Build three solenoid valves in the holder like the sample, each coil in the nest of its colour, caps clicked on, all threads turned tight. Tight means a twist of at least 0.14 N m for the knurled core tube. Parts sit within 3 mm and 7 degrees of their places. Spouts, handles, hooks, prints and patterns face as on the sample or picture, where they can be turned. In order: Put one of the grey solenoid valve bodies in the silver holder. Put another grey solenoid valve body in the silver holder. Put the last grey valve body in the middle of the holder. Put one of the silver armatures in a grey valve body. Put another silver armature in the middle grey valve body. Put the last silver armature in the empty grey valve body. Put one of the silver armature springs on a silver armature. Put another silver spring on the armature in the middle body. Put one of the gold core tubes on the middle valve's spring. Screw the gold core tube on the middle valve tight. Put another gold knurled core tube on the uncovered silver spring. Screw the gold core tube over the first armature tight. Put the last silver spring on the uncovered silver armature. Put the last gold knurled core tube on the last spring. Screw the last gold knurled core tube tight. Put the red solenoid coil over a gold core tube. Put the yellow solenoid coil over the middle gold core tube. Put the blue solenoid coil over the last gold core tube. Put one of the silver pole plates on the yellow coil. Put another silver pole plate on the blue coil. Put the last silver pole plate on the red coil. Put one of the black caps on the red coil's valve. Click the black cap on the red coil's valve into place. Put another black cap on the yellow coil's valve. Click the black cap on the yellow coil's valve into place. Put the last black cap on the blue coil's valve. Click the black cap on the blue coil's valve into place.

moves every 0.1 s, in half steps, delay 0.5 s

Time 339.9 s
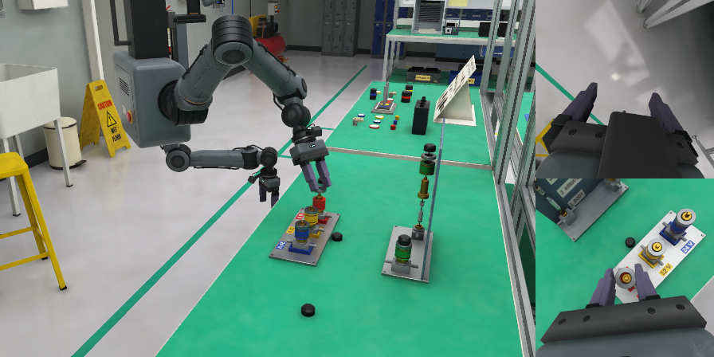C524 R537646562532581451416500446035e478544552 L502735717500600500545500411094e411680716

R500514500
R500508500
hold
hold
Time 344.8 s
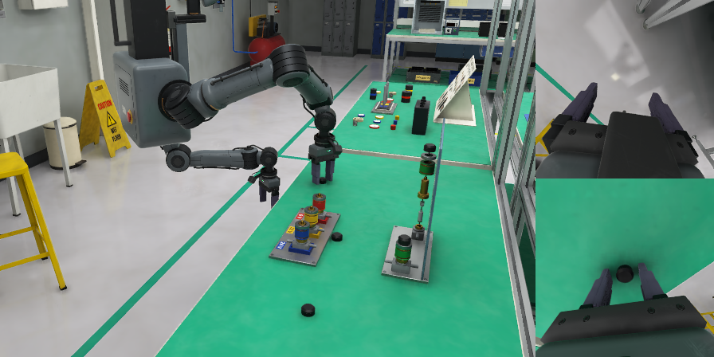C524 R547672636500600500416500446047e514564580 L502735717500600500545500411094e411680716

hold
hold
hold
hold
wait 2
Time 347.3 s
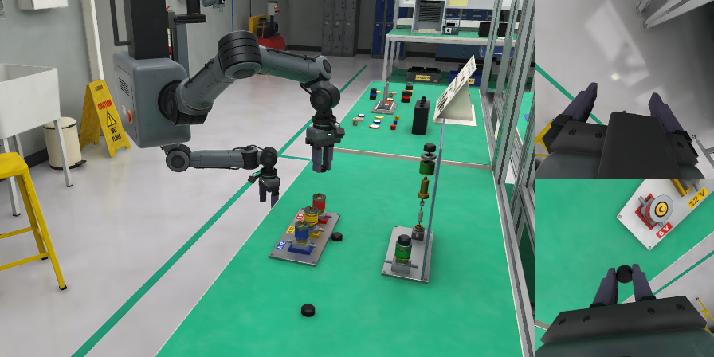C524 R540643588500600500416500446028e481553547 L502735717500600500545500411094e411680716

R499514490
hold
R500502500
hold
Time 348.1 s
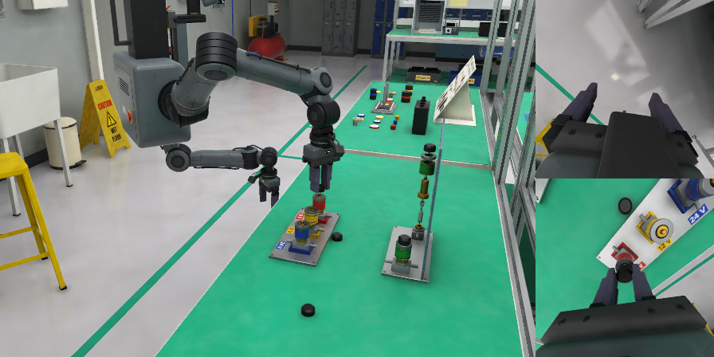C524 R536647564500600500416500446028e469552541 L502735717500600500545500411094e411680716

R500518500
R500516500
R500514500
R499516502
R499520502
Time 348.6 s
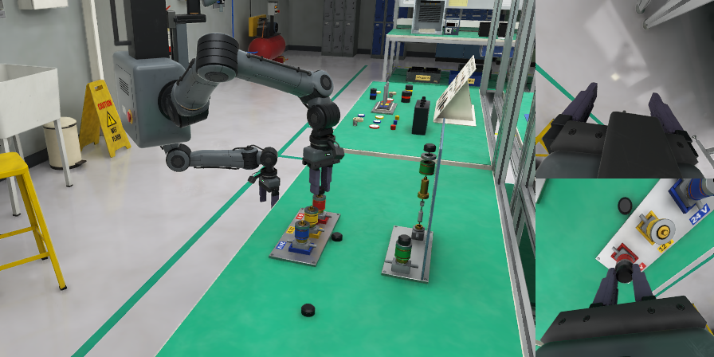C524 R536649563500600500416500446028e470553540 L502735717500600500545500411094e411680716

hold
hold
R499510502
R499502502
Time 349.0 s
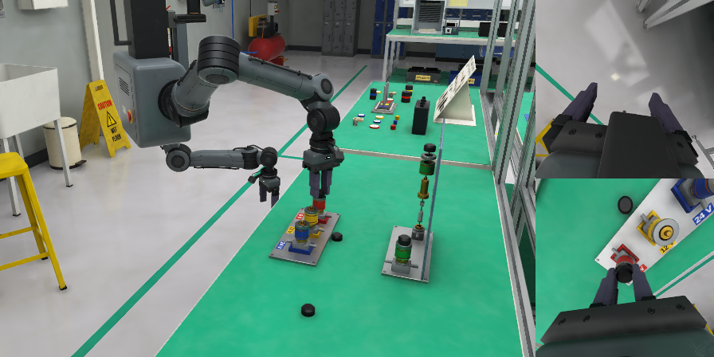C524 R536651563500600500416500446028e470554540 L502735717500600500545500411094e412679716

R499496502
R499492502
R500490500
hold
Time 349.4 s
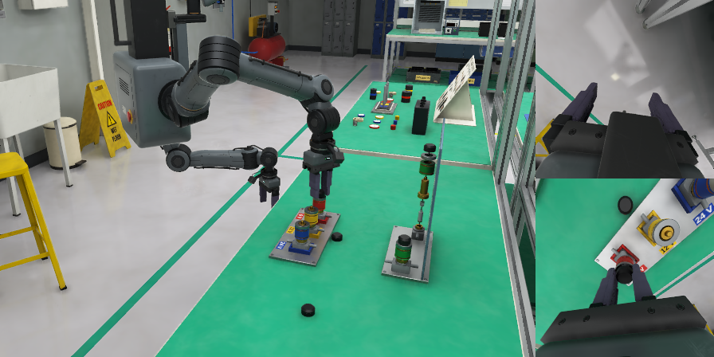C524 R536652563500600500416500446028e471554540 L502735717500600500545500411094e411679716

hold
hold
R500504500
R500508500
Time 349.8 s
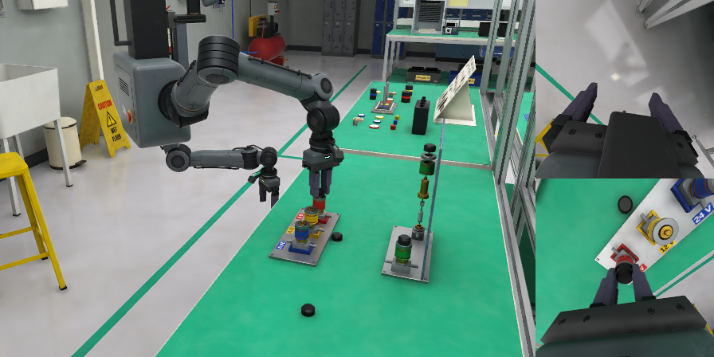C524 R536650564500600500416500446028e470554540 L502735717500600500545500411094e412680716

R500508500
R500506500500500500515
R500504500
hold
hold
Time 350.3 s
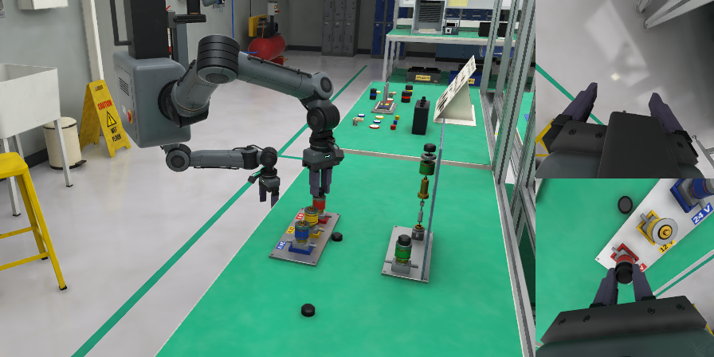C524 R536650564500600500416500446028e470554540 L502735717500600500545500411094e411680716

hold
hold
hold
hold
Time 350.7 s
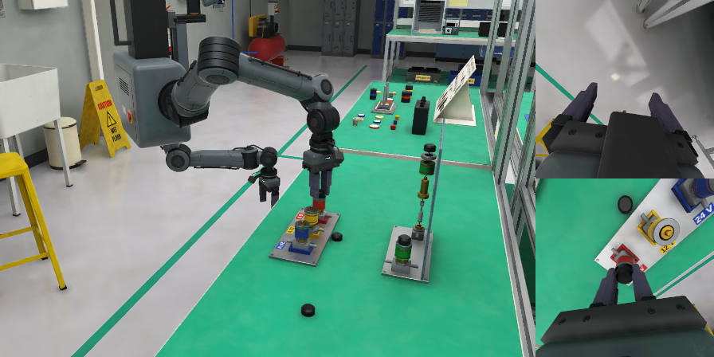C524 R536651563500600500416500446028e471554540 L502735717500600500545500411094e411680716

R500488500
R500478500
R500476500
R500480500
R500488500
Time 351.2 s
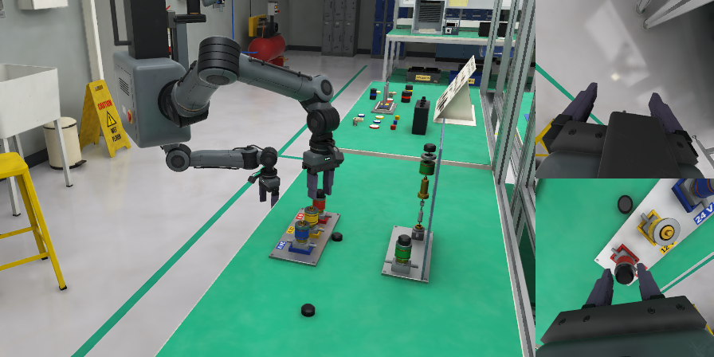C524 R536652563500600500416500446043e471554540 L502735717500600500545500411094e411680716

hold
hold
R500500500500500500460
R500500500500500500460
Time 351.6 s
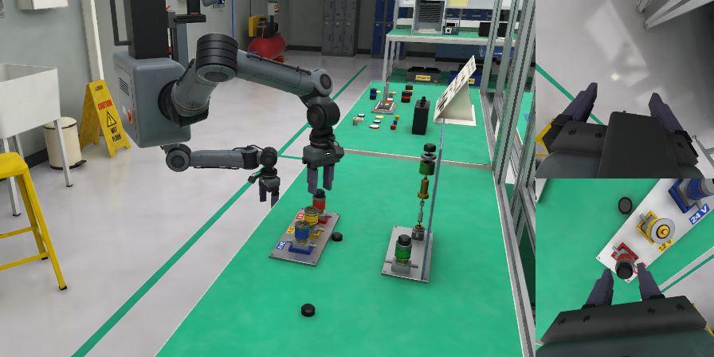C524 R536648564500600500416500446043e469553540 L502735717500600500545500411094e411680716

R500500500500500500460
hold
R500500500500500500461
hold
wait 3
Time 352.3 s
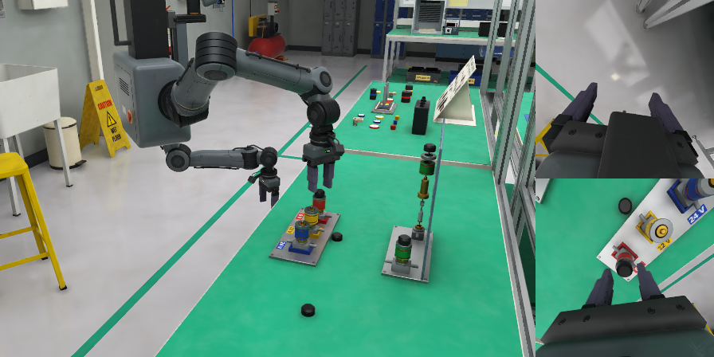C524 R536647564500600500416500446039e469552540 L502735717500600500545500411094e411680716

hold
R500506500
R500510500
R500512500
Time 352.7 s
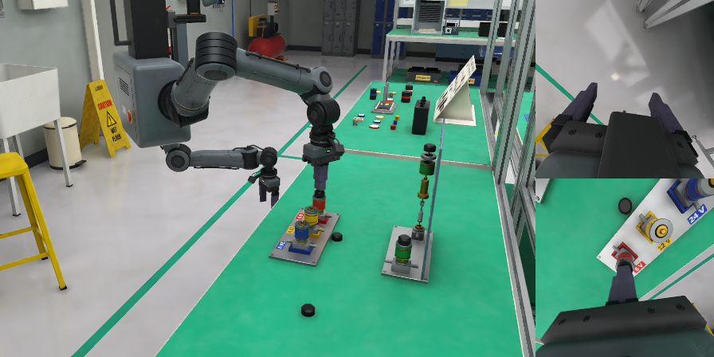C524 R536647564500600500416500446000e469552540 L502735717500600500545500411094e411680716

R500514500
R500520500
R499526502
R497530501
R499532502
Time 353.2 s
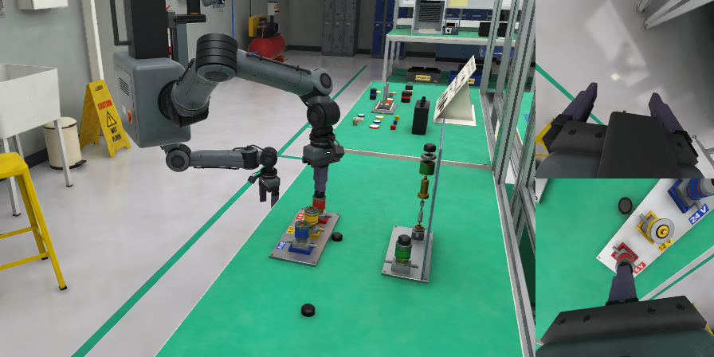C524 R536648564500600500416500446000e469553540 L502735717500600500545500411094e411680716

R499534502
hold
hold
R499524502
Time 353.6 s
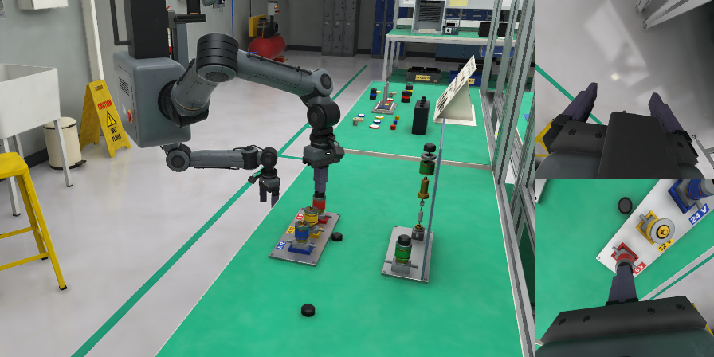C524 R536648563500600500416500446000e470553540 L502735717500600500545500411094e411679716

R499514502
R499504502
R499496502
R499492502
R500490500500500500500
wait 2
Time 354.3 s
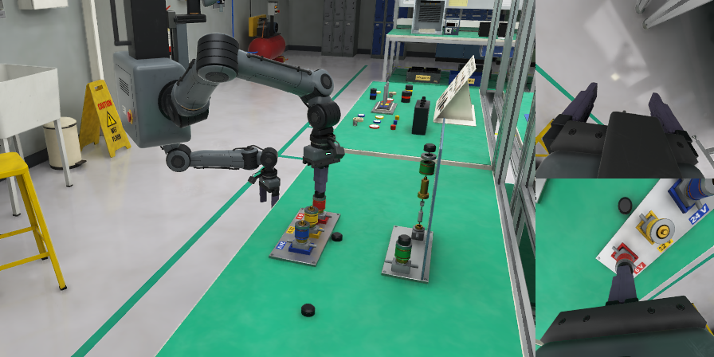C524 R536648563500600500416500446000e470553540 L502735717500600500545500411094e412680716

hold
R505500489500494500540
R512500477500486500540
R519500462500478500540
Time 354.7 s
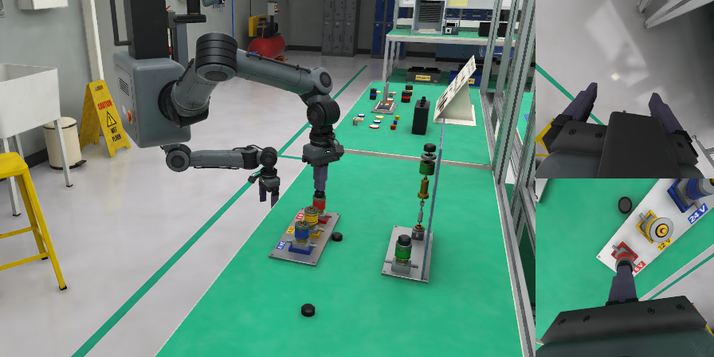C524 R536647564500600500416500446000e469552540 L502735717500600500545500411094e412680716

R523502448500472500540
R527506441500466500535
R528512440500464500500
R526522443500462500500
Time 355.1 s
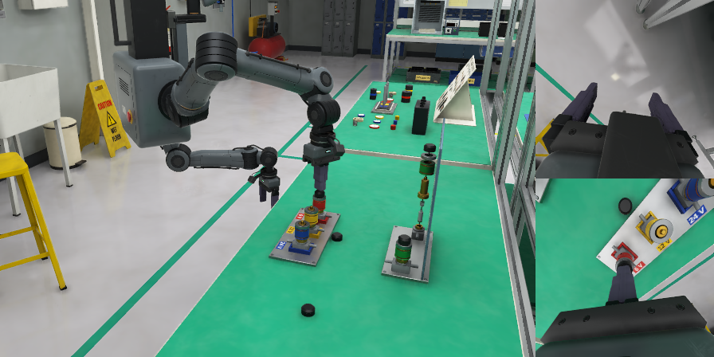C524 R536647563500600500417500444000e469552541 L502735717500600500545500411094e412680716

R524534446500462500500
R519546458500464500500
R514554469499464497500
R509552482499470497500
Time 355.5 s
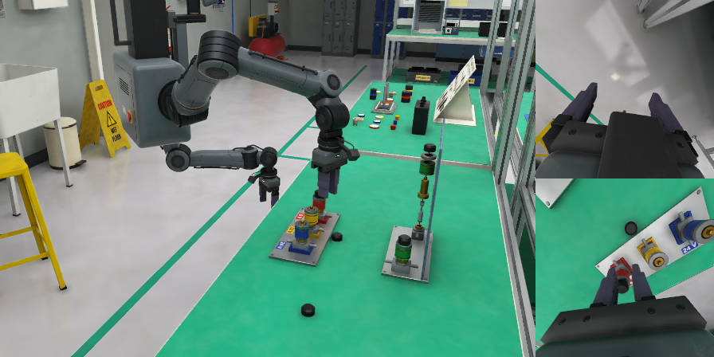C524 R541647552499600500430500428035e471551542 L502735717500600500545500411094e411680716

R502542492500478500500
R499528497500486500500
R500516500
R500508500
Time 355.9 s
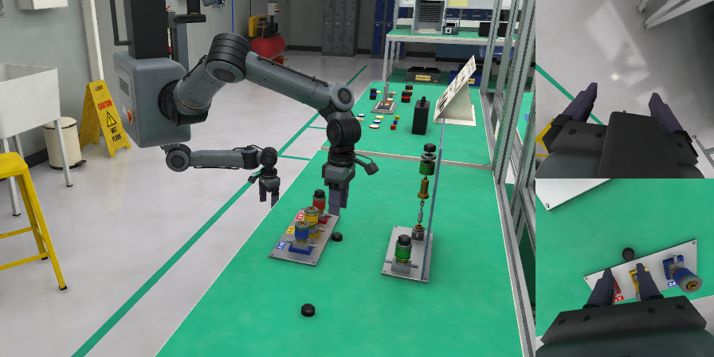C524 R546654541499600500453500412041e477554543 L502735717500600500545500411094e411680716

hold
hold
hold
hold
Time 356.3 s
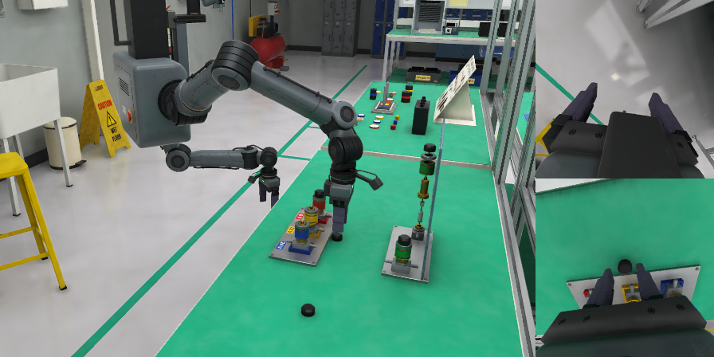C524 R547663538499600500470500405041e480558542 L502735717500600500545500411094e411680716

R502508501
R502520501
R500528500
R498528499
R498524499
R500516500
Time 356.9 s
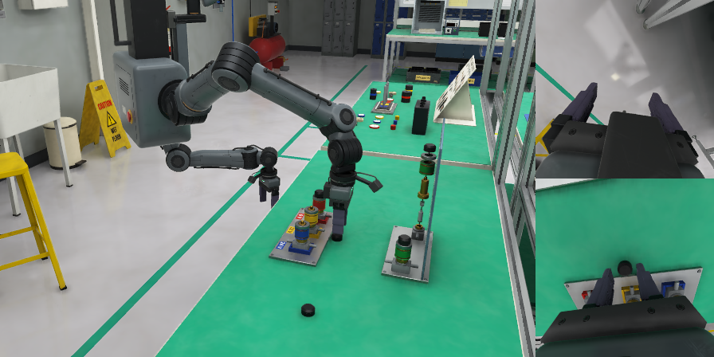C524 R547664538500600500470500404041e480558542 L502735717500600500545500411094e411680716

R502508501
hold
hold
R498500499500498500476
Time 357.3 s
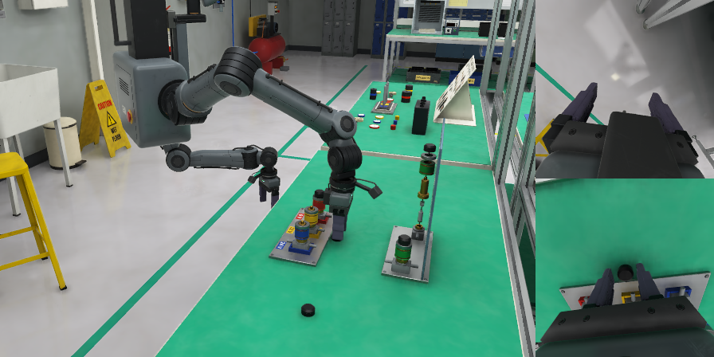C524 R547670538500600500470500404041e481561541 L502735717500600500545500411094e411680716

hold
hold
hold
hold
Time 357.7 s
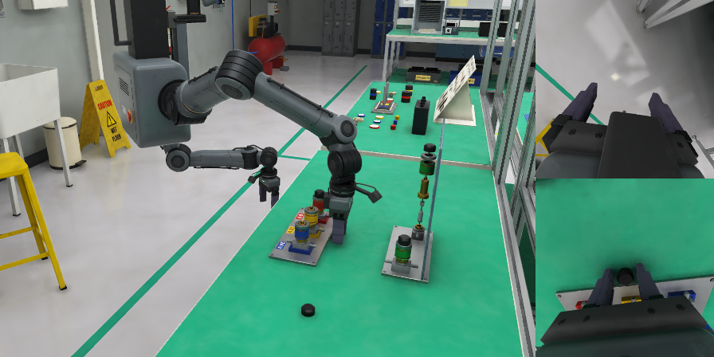C524 R547672538500600500470500404041e482563541 L502735717500600500545500411094e411680716

hold
hold
hold
R500486500
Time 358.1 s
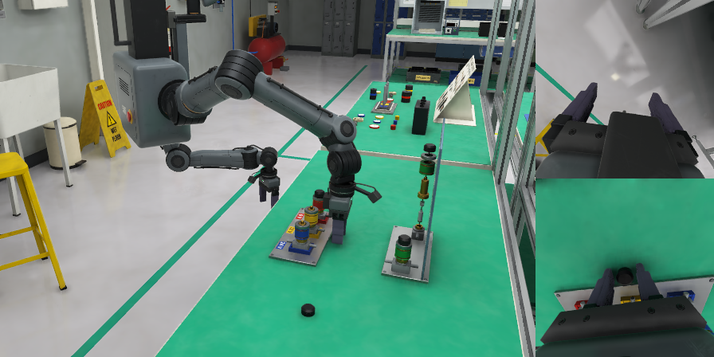C524 R547672538500600500471500404033e482563541 L502735717500600500545500411094e411680716

R500466500
R497442501
R492422502
R482412506e466442521
R470412507
R448428512
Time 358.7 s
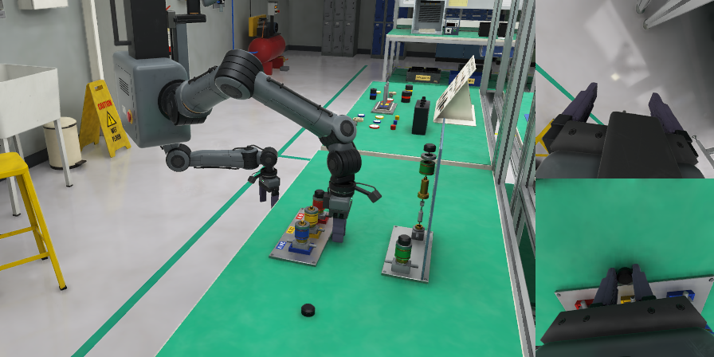C524 R547671538500600500471500404028e482562541 L502735717500600500545500411094e411680716

R431452516
R437486515
R453510511
R475516506
